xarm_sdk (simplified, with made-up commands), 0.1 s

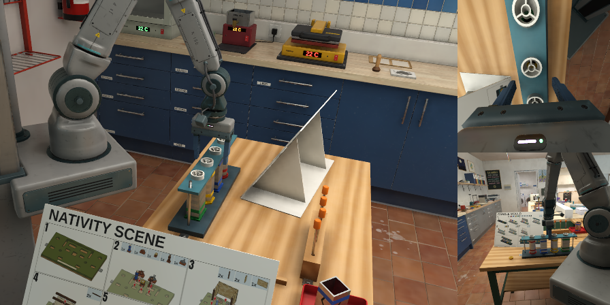R 385 -154 139, 0 0 -100, -64 77 0, 76. Base. Camera -243 -1072 714, 54 71 -45, 82 -57 8
arm.set_servo_cartesian([384.9, -154.5, 138.7, -179.8, 0.0, -140.4])
arm.set_gripper_position(584)
base.move(0.0, 0.0, 0.0)

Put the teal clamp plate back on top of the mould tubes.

arm.set_servo_cartesian([384.8, -154.4, 138.4, -179.7, 0.0, -140.3])
